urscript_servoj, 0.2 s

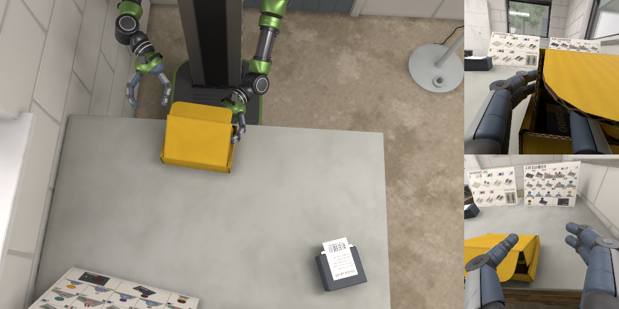R joints 4 -42 132 73 -49 21, 411 -150 207, 96 4 -28, 5 -100 1, 75, tips 0 -46 145, 12 46 147, -12 46 146. L joints -12 -22 86 133 -44 -54, 482 102 97, 99 -4 14, -4 -100 0, 0, tips 0 3 140, 12 -10 146, -12 -11 145. Torso joints 750. Base. Camera 967 145 1435, -31 -2 -95, -5 100 -1
servoj([0.0748, -0.7273, 2.2995, 1.2735, -0.8622, 0.3711]) # right
rq_move(103) # right
set_thumb([0.000, -0.046, 0.145]) # right
set_index([0.012, 0.046, 0.147]) # right
set_middle([-0.012, 0.046, 0.146]) # right
servoj([-0.2091, -0.3763, 1.4951, 2.3172, -0.7607, -0.9387]) # left
rq_move(255) # left
set_thumb([0.000, 0.003, 0.140]) # left
set_index([0.012, -0.010, 0.146]) # left
set_middle([-0.012, -0.011, 0.145]) # left
set_torso([0.750])
set_base([0.000, 0.000, 0.0000])

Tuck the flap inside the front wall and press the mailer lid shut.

servoj([0.0416, -0.5116, 2.3647, 1.0278, -1.3195, 0.8032]) # right
rq_move(101) # right
set_index([0.012, 0.046, 0.146]) # right
servoj([-0.2067, -0.3760, 1.4946, 2.3126, -0.7630, -0.9332]) # left
set_thumb([0.000, -0.011, 0.132]) # left
set_index([0.012, 0.003, 0.140]) # left
set_middle([-0.012, 0.006, 0.137]) # left
set_base([0.000, 0.000, 0.0002])
